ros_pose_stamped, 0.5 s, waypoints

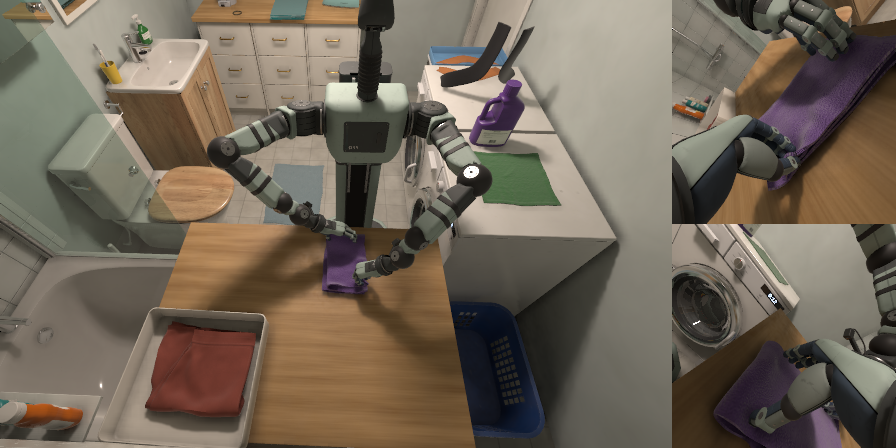R 344 -75 857, 0 24 -97, 2 97 24, 81, tips 13 -6 103, 18 88 104, 3 90 105, -10 90 102. L 496 3 847, 0 -2 -100, 4 100 -2, 4, tips 13 -31 104, 17 -48 105, 3 -48 105, -10 -44 103. Base. Camera 974 -80 1821, -58 -1 -81, -2 100 0
right_pose: {position: {x: 0.3436, y: -0.0750, z: 0.8572}, orientation: {x: 0.010, y: 0.992, z: 0.122, w: 0.001}}
right_gripper: {position: 0.0806}
right_thumb: {thumb_x: 0.0132, thumb_y: -0.0059, thumb_z: 0.1028}
right_index: {index_x: 0.0179, index_y: 0.0884, index_z: 0.1045}
right_middle: {middle_x: 0.0034, middle_y: 0.0896, middle_z: 0.1050}
right_ring: {ring_x: -0.0104, ring_y: 0.0902, ring_z: 0.1016}
left_pose: {position: {x: 0.4964, y: 0.0035, z: 0.8466}, orientation: {x: 0.020, y: 1.000, z: -0.009, w: 0.000}}
left_gripper: {position: 0.0043}
left_thumb: {thumb_x: 0.0127, thumb_y: -0.0311, thumb_z: 0.1041}
left_index: {index_x: 0.0174, index_y: -0.0478, index_z: 0.1050}
left_middle: {middle_x: 0.0031, middle_y: -0.0480, middle_z: 0.1051}
left_ring: {ring_x: -0.0102, ring_y: -0.0436, ring_z: 0.1026}
base: {forward: 0.0000, left: 0.0000, turn_left: 0.000}

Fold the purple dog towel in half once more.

right_pose: {position: {x: 0.3436, y: -0.0751, z: 0.8572}, orientation: {x: 0.010, y: 0.992, z: 0.123, w: 0.001}}
right_thumb: {thumb_x: 0.0133, thumb_y: -0.0056, thumb_z: 0.1029}
right_index: {index_x: 0.0182, index_y: 0.0897, index_z: 0.1036}
right_middle: {middle_x: 0.0040, middle_y: 0.0897, middle_z: 0.1052}
right_ring: {ring_x: -0.0104, ring_y: 0.0901, ring_z: 0.1017}
left_pose: {position: {x: 0.4962, y: 0.0029, z: 0.8480}, orientation: {x: 0.020, y: 0.998, z: 0.064, w: 0.003}}
left_thumb: {thumb_x: 0.0129, thumb_y: -0.0312, thumb_z: 0.1042}
left_index: {index_x: 0.0173, index_y: -0.0474, index_z: 0.1049}
left_middle: {middle_x: 0.0031, middle_y: -0.0485, middle_z: 0.1054}
left_ring: {ring_x: -0.0102, ring_y: -0.0433, ring_z: 0.1025}
base: {forward: -0.0001, left: 0.0000, turn_left: 0.000}
